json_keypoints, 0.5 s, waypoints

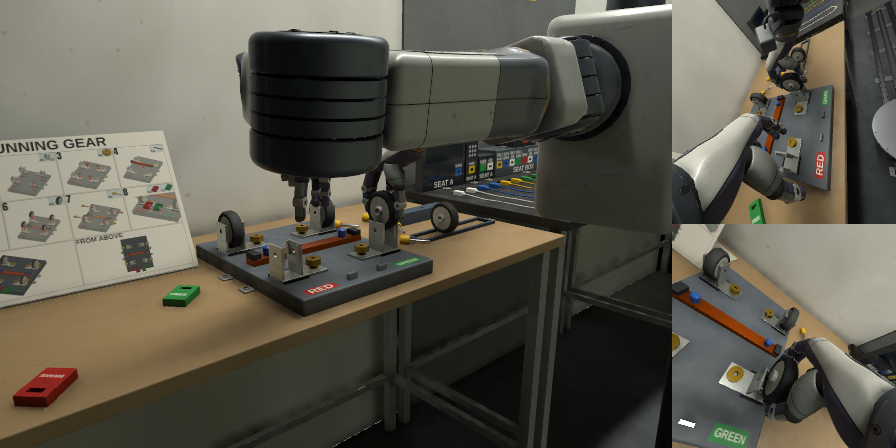R 438 50 935, 1 -1 -100, 97 -23 1, 63, tips 15 6 125, 24 89 125, 6 79 124, -10 43 56, -22 42 51. L 400 287 989, 0 0 -100, -47 88 0, 84, tips 15 3 124, 24 -96 125, 7 -97 125, -10 -40 66, -22 -39 60. Base. Camera -167 830 1164, 66 -70 -25, -73 -68 -2
{"right": {"points": [436.9, 51.4, 1054.8, 397.5, 59.7, 934.4, 478.3, 40.4, 935.2], "thumb": [15.2, 5.7, 124.6], "index": [23.6, 88.6, 125.4], "middle": [5.6, 79.0, 124.3], "ring": [-10.2, 43.1, 56.1], "little": [-21.8, 41.6, 50.7]}, "left": {"points": [399.9, 286.4, 1108.5, 375.5, 332.5, 988.6, 424.4, 240.7, 988.5], "thumb": [14.9, 2.5, 124.2], "index": [24.0, -96.5, 125.4], "middle": [6.6, -96.6, 125.3], "ring": [-9.9, -40.0, 65.7], "little": [-21.6, -39.1, 59.7]}, "base": [0.0, 0.0, 0.000]}

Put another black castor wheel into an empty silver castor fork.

{"right": {"points": [437.0, 51.2, 1041.5, 404.9, 58.0, 921.1, 471.1, 42.2, 921.8], "thumb": [17.1, 22.3, 124.5], "index": [21.3, 74.0, 125.1], "middle": [5.8, 77.5, 123.9], "ring": [-10.4, 43.4, 56.0], "little": [-21.5, 41.6, 50.7]}, "left": {"points": [400.0, 286.2, 1108.8, 375.5, 332.5, 988.8, 424.7, 240.3, 988.7], "thumb": [14.9, 3.3, 124.2], "index": [24.0, -96.3, 125.5], "middle": [6.6, -96.4, 125.3], "ring": [-9.9, -40.0, 65.6], "little": [-20.9, -39.0, 59.3]}}
